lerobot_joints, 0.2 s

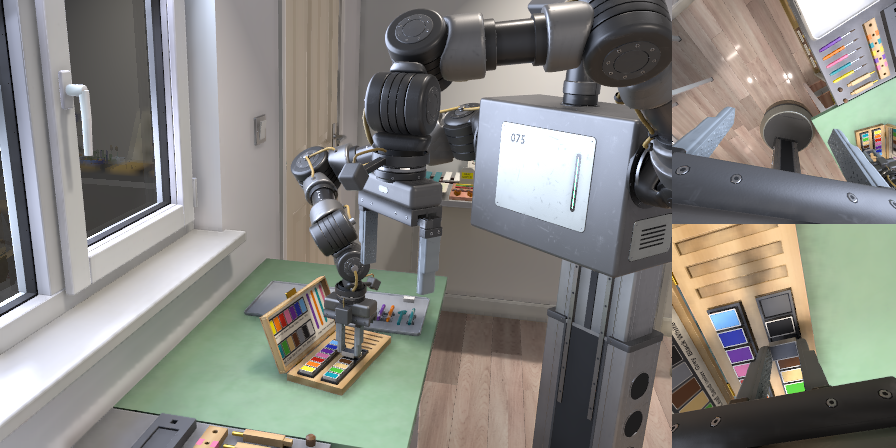R joints 62 53 -100 122 -71 -31 124, 332 -321 52, 0 0 -100, -52 85 0, 30. L joints 128 10 -128 75 -72 44 149, 598 178 457, 0 0 -100, 0 -100 0, 110. Torso joints 808. Base. Camera 1089 809 756, -51 -81 -29, -85 53 2
{"right_j1.pos": 61.7, "right_j2.pos": 52.7, "right_j3.pos": -99.6, "right_j4.pos": 122.4, "right_j5.pos": -70.5, "right_j6.pos": -31.3, "right_j7.pos": 124.4, "right_grip.pos": 27, "left_j1.pos": 128.5, "left_j2.pos": 10.1, "left_j3.pos": -128.0, "left_j4.pos": 75.3, "left_j5.pos": -71.7, "left_j6.pos": 43.9, "left_j7.pos": 149.3, "left_grip.pos": 100, "t1.pos": 807.8, "forward.pos": 0.0, "left.pos": 0.0, "turn_left.pos": 0.0}

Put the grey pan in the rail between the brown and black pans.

{"right_j1.pos": 61.4, "right_j2.pos": 52.5, "right_j3.pos": -99.6, "right_j4.pos": 122.2, "right_j5.pos": -70.3, "right_j6.pos": -31.5, "right_j7.pos": 124.3, "right_grip.pos": 25, "left_j1.pos": 128.5, "left_j2.pos": 10.1, "left_j3.pos": -128.0, "left_j4.pos": 75.2, "left_j5.pos": -71.7, "left_j6.pos": 43.9, "left_j7.pos": 149.3, "left_grip.pos": 100, "t1.pos": 807.8, "forward.pos": 0.0, "left.pos": -0.1, "turn_left.pos": 0.0}
